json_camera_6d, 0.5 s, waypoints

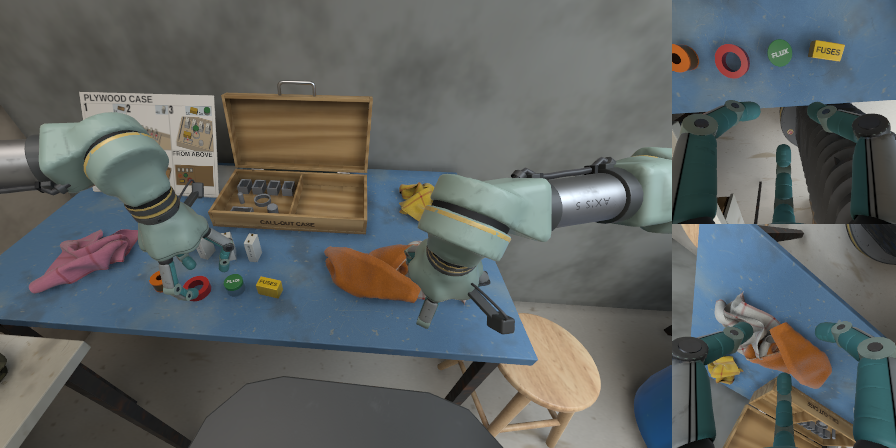R 164 112 475, 15 50 85, -99 11 12, 72, tips 0 -44 147, 38 22 146, -37 22 146. L -236 86 501, 6 70 71, 92 -32 24, 56, tips 0 36 147, 31 -18 146, -31 -19 146. Base. Head 6 42. Camera 1330, 0 -74 -67
{"right": {"position": [0.164, 0.112, 0.475], "rotation": [0.033, 0.857, -0.514, -0.987, 0.108, 0.116], "gripper": 0.072, "thumb": [0.000, -0.044, 0.147], "index": [0.038, 0.022, 0.146], "middle": [-0.037, 0.022, 0.146]}, "left": {"position": [-0.236, 0.086, 0.501], "rotation": [-0.393, -0.638, 0.662, 0.917, -0.321, 0.236], "gripper": 0.056, "thumb": [0.000, 0.036, 0.147], "index": [0.031, -0.018, 0.146], "middle": [-0.031, -0.019, 0.146]}, "base": [0.000, 0.000, 0.000], "head": [0.104, 0.733]}

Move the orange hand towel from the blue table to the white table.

{"right": {"position": [0.151, 0.111, 0.570], "rotation": [-0.054, 0.864, -0.501, -0.969, 0.077, 0.236], "gripper": 0.072, "thumb": [0.000, -0.044, 0.147], "index": [0.038, 0.022, 0.146], "middle": [-0.038, 0.022, 0.146]}, "left": {"position": [-0.236, 0.086, 0.501], "rotation": [-0.394, -0.637, 0.663, 0.917, -0.321, 0.236], "gripper": 0.056, "thumb": [0.000, 0.036, 0.147], "index": [0.032, -0.018, 0.146], "middle": [-0.031, -0.018, 0.146]}, "base": [0.000, 0.000, 0.000], "head": [0.104, 0.733]}
